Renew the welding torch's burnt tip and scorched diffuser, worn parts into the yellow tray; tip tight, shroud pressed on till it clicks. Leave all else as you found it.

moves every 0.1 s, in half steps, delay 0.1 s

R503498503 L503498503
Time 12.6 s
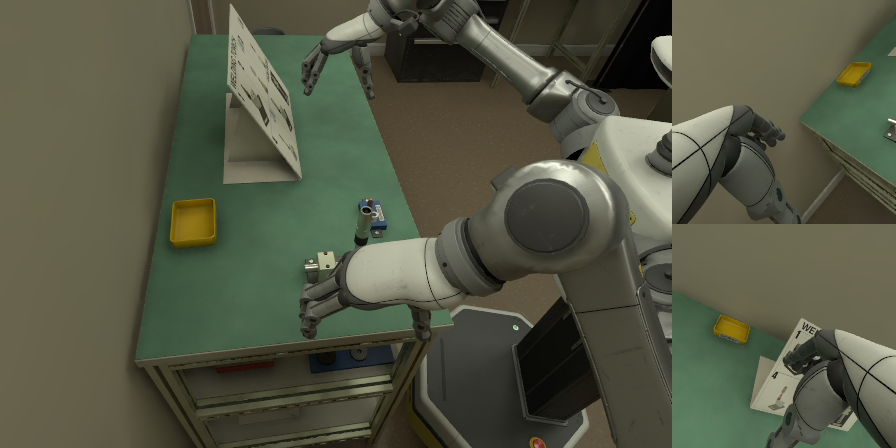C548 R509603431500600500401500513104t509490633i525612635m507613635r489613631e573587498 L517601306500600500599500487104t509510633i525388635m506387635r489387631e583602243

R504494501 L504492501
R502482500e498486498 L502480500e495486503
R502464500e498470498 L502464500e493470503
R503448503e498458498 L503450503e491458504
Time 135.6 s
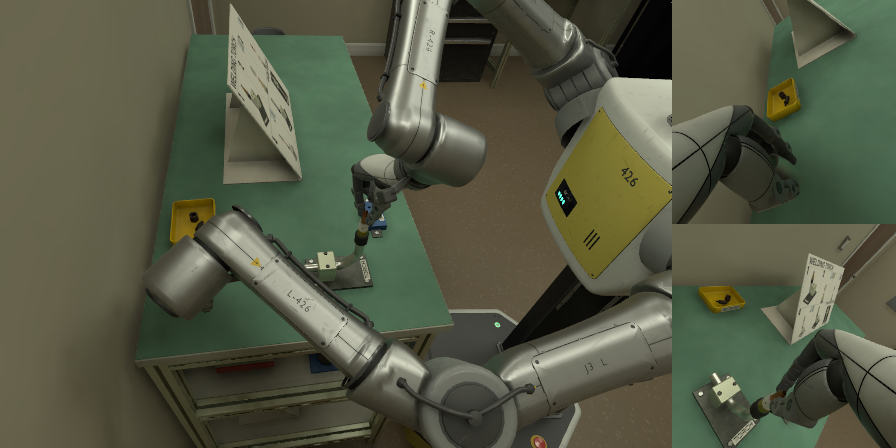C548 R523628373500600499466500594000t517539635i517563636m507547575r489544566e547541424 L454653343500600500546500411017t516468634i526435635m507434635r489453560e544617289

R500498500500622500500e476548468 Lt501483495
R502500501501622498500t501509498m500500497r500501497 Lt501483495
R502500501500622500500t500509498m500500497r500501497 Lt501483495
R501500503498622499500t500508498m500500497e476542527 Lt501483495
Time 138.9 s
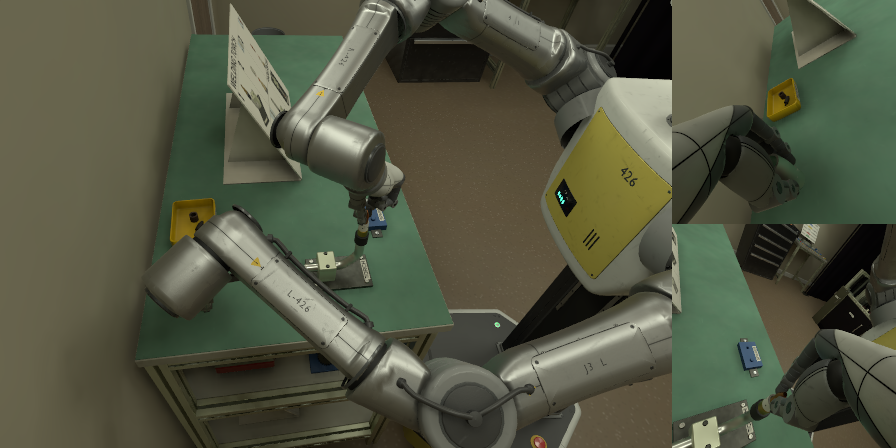C548 R523628373500600500560500580000t517539634i518560635m507548573r489544564e541552423 L454653343500600500546500411017t516468634i525435635m507434635r489453560e544617288

R502496501500530500500t505541478m500500497 Lt500483495
R502496501499546502500t505541478m500500497r500501498e492512514 Lt500483495
R502496501497554501500t505541478m500501497 Lt500483495
R501496503498554499500t505541478r500502499 Lt500483495
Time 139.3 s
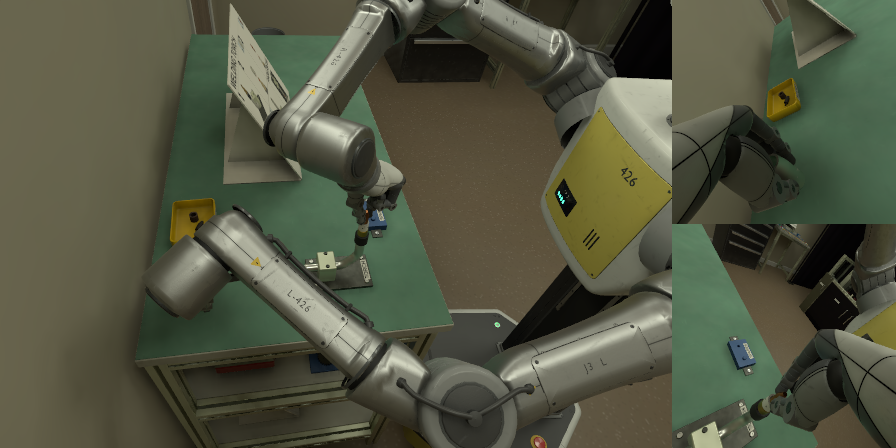C548 R523628373500600501577500564000t517539634i518560635m507548569r489545561e540553426 L454653343500600500546500411017t516468634i525435635m507434635r489453560e544617289

R501496503500554500500t505541478 Lt500483495
R502496501500554500500t505541478e495508526 Lt500483495
R504496502499554502500t505541478 Lt500483495
R504496500497544501500t502522491i503478490 Lt500483495
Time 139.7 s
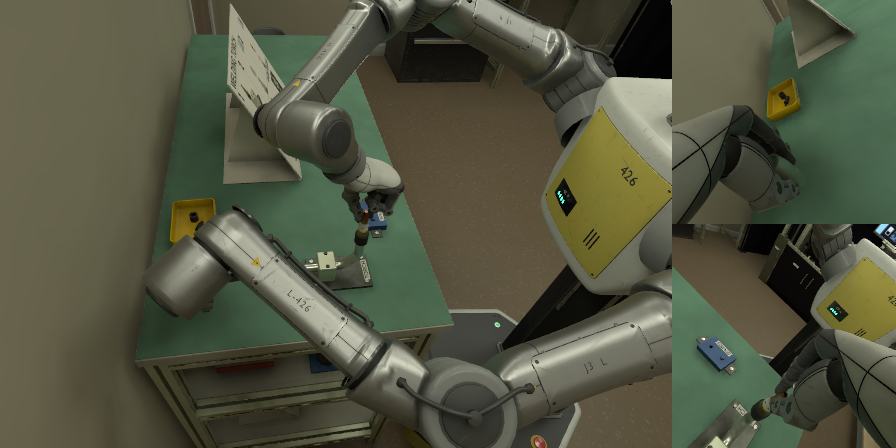C548 R523628373500600501595500530000t517539634i518559635m507549568r489547560e540554432 L454653343500600500546500411017t516468634i525435635m507434635r489453560e544617289

R503496499498524499500t500499500i500501500 Lt500483495
R503496499498510499500 Lt500483495
Ri499501500 Lt500483495i499510496
Rt500500499i499500500 Lt499483495
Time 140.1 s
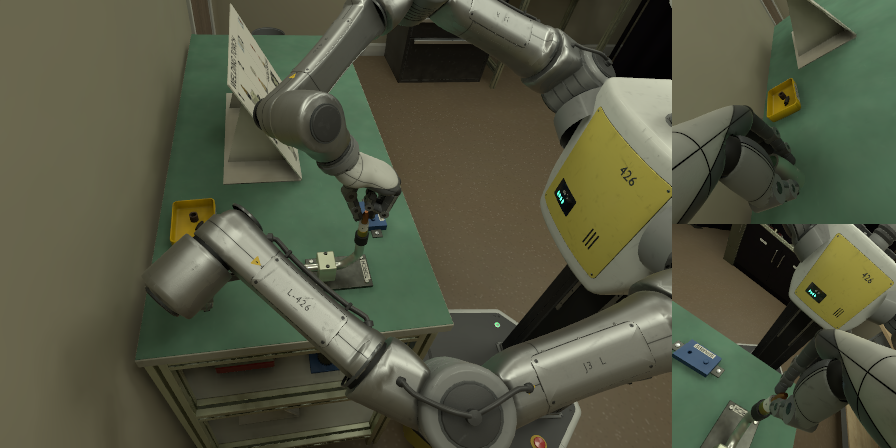C548 R523628373500600500599500514002t516537634i519561636m507549568r489547560e539554435 L454653343500600500546500411017t516468634i525435635m507434635r489453560e544617288

Rt500499500i499500500 Lt499483495
Rt499496500i499504500m500500501 Lt499483495
Ri499506499m500500502r500498505 Lt499483495
Rt500499500i499505499m500498507 Lt499483495
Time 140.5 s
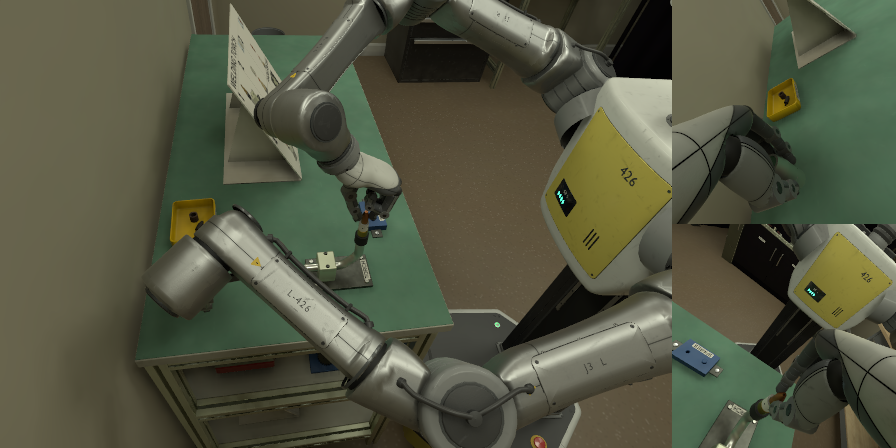C548 R523628373500600500599500514005t516535634i518563636m507549568r489547560e539554435 L454653343500600500546500411017t516468634i526435635m507434635r489453560e544617288

R503490503i499502500m500499505r500499506 Lt499483495
R503472503m500499507r500499506 Lt499483495
R502458501m500500506 L518488508500502500500t499483495
R502454501m500500505r500499503 L546474519502506496500t499483495
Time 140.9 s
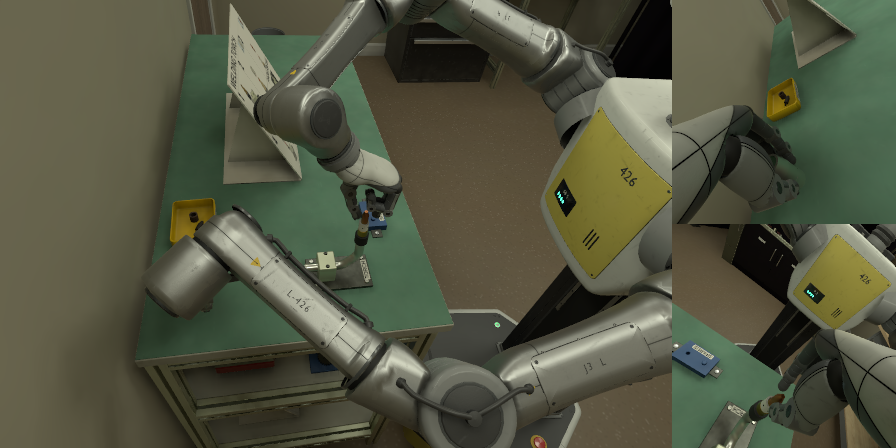C548 R523626373500600500599500514008t516534634i517568636m507547575r489545568e540553435 L454653343500600500546500411017t516468634i526435635m507434635r489453560e544617288

R495462517493492501500t499496500i499504500 L576458532504508495500t499483495
R481476546481482505500t499492500i500508500m500500501 L595448542504510495500t499483495
R467488573471472507500t499490500i500510500r500500501e505502576 L604440548503510497500t499483495
R457498592463466510500t499491500i500509500e508508594 L606438551502508496500t499483495
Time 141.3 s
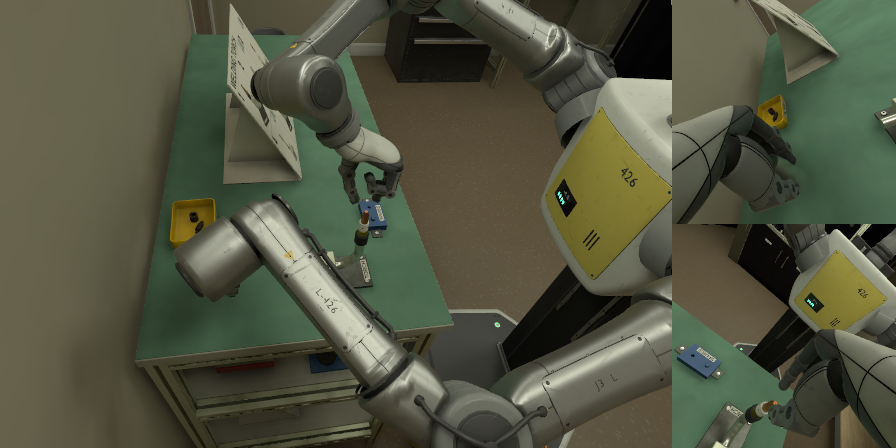C548 R520618378498600490597504522016t515528634i516573636m507547580r489544571e542550445 L470645350502600502541501409017t516468634i526435635m507434635r489453560e548619279

R454502600461464514500 L607436549502508496500t499483495
R453502602460466518500 L606434547502508496500t499483495
R458500591466470518500i500501500 L606434547t499483495
R466498575474478515500 L608434548501504498500t499483495
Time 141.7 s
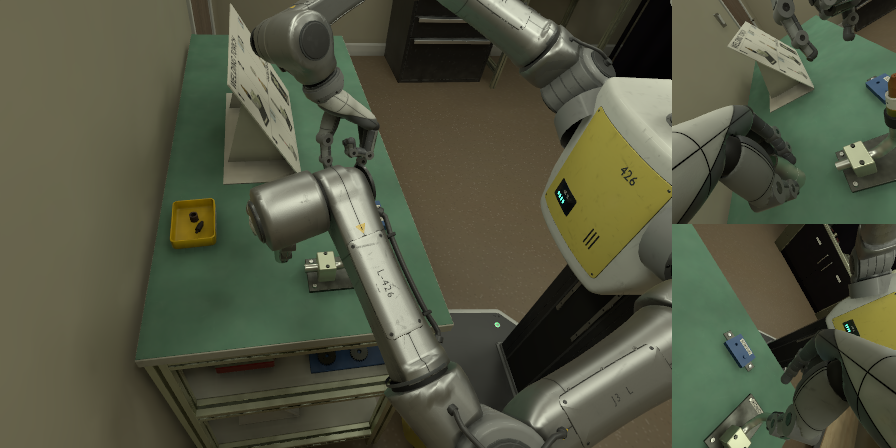C548 R509618397494592462588523542026t514521634i516580636m507547580r489544572e546553468 L492632360502600503536502407017t516468634i526435635m507434635r489453560e550617274

R481496546485488511500 L609434546498504499500t499483495
R494498519493494506500 L608434543497502501500t499483495
R501498503 L597446539497500501500t499483495
L580464532497500501500t499483495
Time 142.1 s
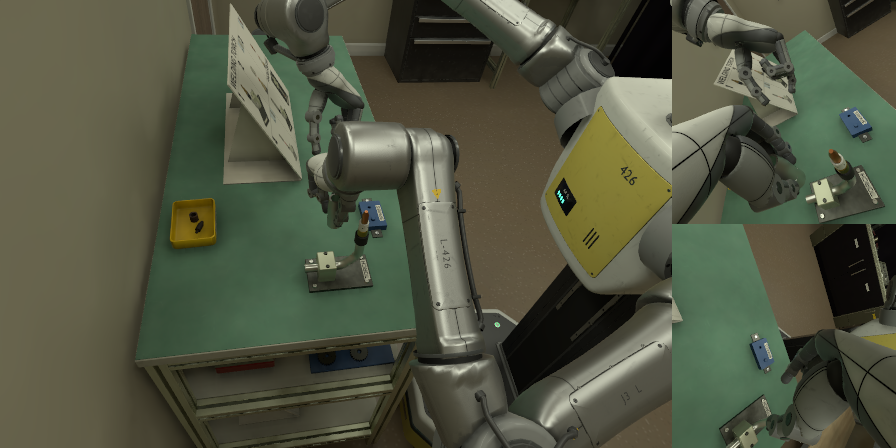C548 R505618405492587451582534546027t514521634i516581636m507547580r489544572e548555475 L514619369501600501535501406017t516468634i526435635m507434635r489453560e549611274

L553482523t499483495
L528492512500500500500t499483495
Lt499483495
Lt499483495
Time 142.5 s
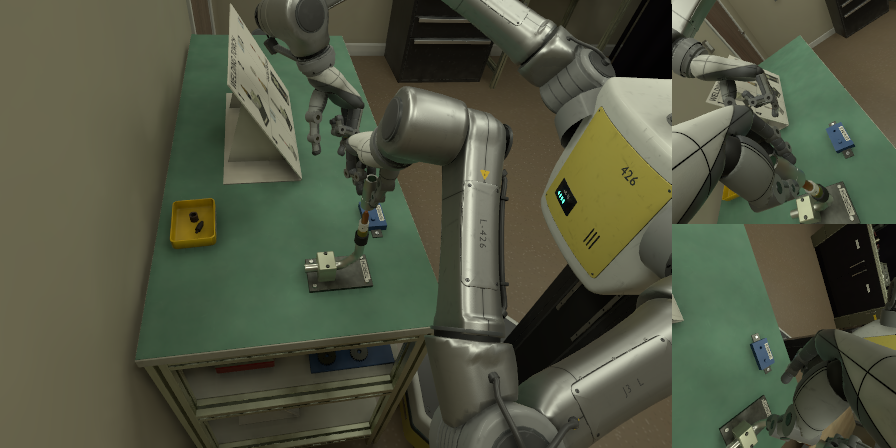C548 R505618405492587452582533546027t514521634i516581636m507547580r489544572e548555474 L523616373500600500535500406017t516468634i526435635m507434635r489453560e548609275

Lt499483495
R503498499 Lt499483495
Lt499483495
R502498496 L501498498t499483495
Lt499483495
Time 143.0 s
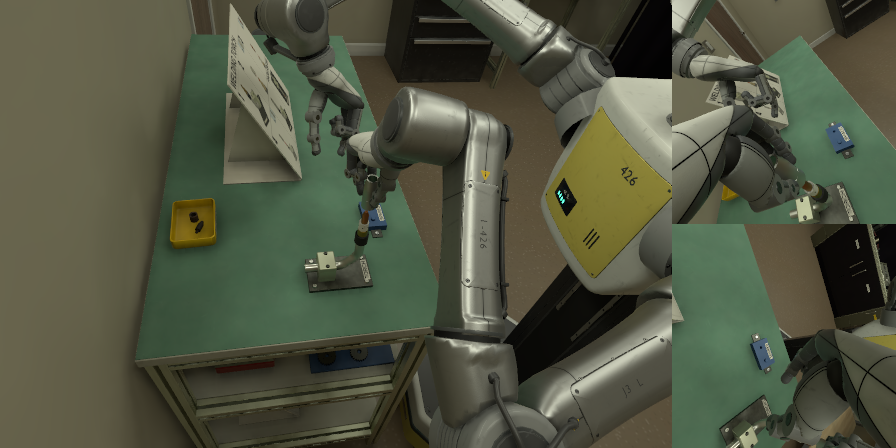C548 R505618405492587452582533546027t514521634i516581636m507547580r489544572e548555474 L523616373500600500535500406017t516468634i526435635m507434635r489453560e548609275

L503498497t499483495
Lt499483495
Lt499483495
L502502501t499483495
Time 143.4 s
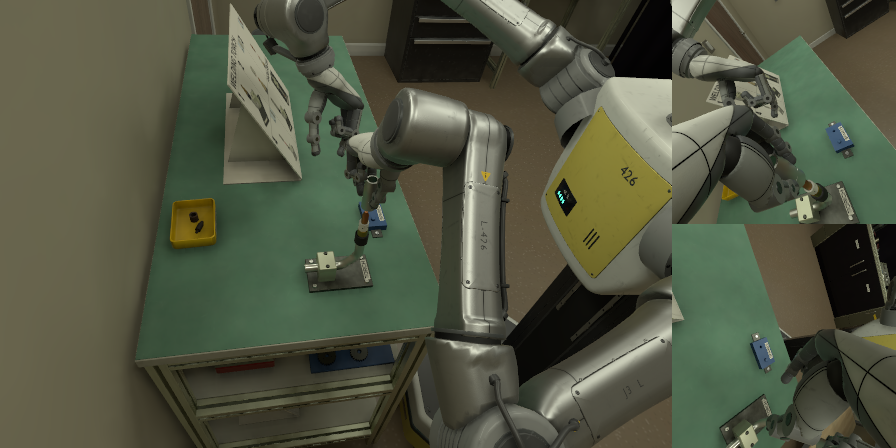C548 R505618405492587452582533546027t514521634i516581636m507547580r489544572e548555474 L523616373500600500535500406017t516468634i526435635m507434635r489453560e548609275

L502516501501500503500t499483495
L502532501502500505500t499483495
L503540499t499483495
L503542499t499483495
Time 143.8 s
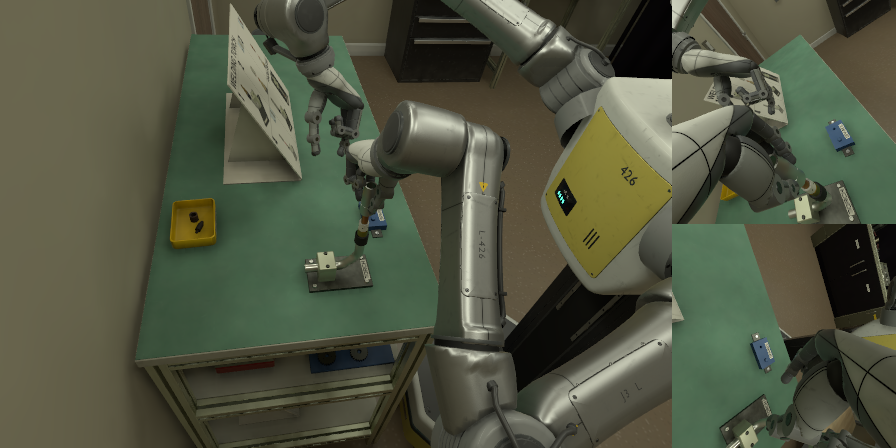C548 R505618405492587452582533546027t514521634i516581636m507547580r489544572e548555474 L523620373498600501535502406017t516468634i526435635m507434635r489453560e549612274

L502540501t499483495
L502540501t499483495
L503540499t499483495
L503536499t499483495
